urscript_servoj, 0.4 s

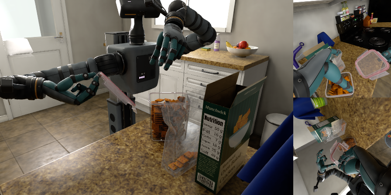R joints 110 119 -93 93 164 -88 84, 283 -374 225, 25 85 47, 51 30 -81, 0, tips 15 41 124, 23 54 125, 6 53 125, -10 43 56, -22 42 51. L joints 113 2 -70 84 86 -66 66, 381 -215 257, -12 -45 -88, -83 53 -16, 96, tips 14 20 120, 22 -116 120, 4 -117 123, -10 -41 67, -22 -39 61. Torso joints 667. Camera 796 -656 391, -67 64 -37, 69 72 0
servoj([1.9254, 2.0815, -1.6313, 1.6299, 2.8538, -1.5298, 1.4648]) # right
rq_move(255) # right
set_thumb([0.015, 0.041, 0.124]) # right
set_index([0.023, 0.054, 0.125]) # right
set_middle([0.006, 0.053, 0.125]) # right
set_ring([-0.010, 0.043, 0.056]) # right
set_little([-0.022, 0.042, 0.051]) # right
servoj([1.9776, 0.0421, -1.2235, 1.4698, 1.5020, -1.1464, 1.1451]) # left
rq_move(0) # left
set_thumb([0.014, 0.020, 0.120]) # left
set_index([0.022, -0.116, 0.120]) # left
set_middle([0.004, -0.117, 0.123]) # left
set_ring([-0.010, -0.041, 0.067]) # left
set_little([-0.022, -0.039, 0.061]) # left
set_torso([0.667])

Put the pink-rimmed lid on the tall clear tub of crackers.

servoj([2.1617, 2.1913, -1.7513, 1.7734, 2.8642, -1.3959, 1.7240]) # right
set_thumb([0.018, 0.058, 0.117]) # right
set_index([0.022, 0.047, 0.122]) # right
set_middle([0.006, 0.045, 0.120]) # right
set_little([-0.022, 0.041, 0.051]) # right
servoj([1.9309, 0.0036, -1.2192, 1.4560, 1.4810, -1.0668, 1.1177]) # left
set_index([0.022, -0.117, 0.119]) # left
